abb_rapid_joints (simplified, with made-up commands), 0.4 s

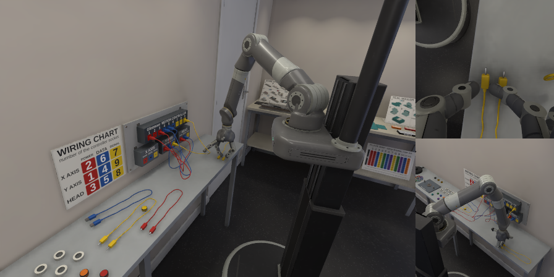R joints 48 57 4 109 -16 17 -32, 402 -335 860, 0 1 -100, 99 -12 0, 14, tips 0 -20 175, 30 122 158, 0 17 177, -30 120 161. Torso joints 947. Base. Camera 250 907 1523, 19 -89 -41, -97 -23 6
MoveAbsJ [47.7,57.3,3.7,108.9,-15.9,16.6,-31.6], v10, fine, tool0;
g_MoveTo 13.7;
Set_thumb [0.0,-20.4,175.0];
Set_index [30.3,122.2,158.5];
Set_middle [0.0,16.6,176.8];
Set_ring [-30.3,120.2,161.0];
Set_torso [947.2];
Set_base [0.0,0.0,0.0];

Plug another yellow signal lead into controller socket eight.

MoveAbsJ [47.4,60.0,3.3,107.5,-15.6,14.9,-31.1], v50, fine, tool0;
g_MoveTo 12.9;
Set_thumb [0.0,-17.5,176.4];
Set_index [30.3,125.2,156.8];
Set_middle [0.0,14.6,178.3];
Set_ring [-30.3,125.2,157.0];
Set_base [0.3,0.0,0.0];
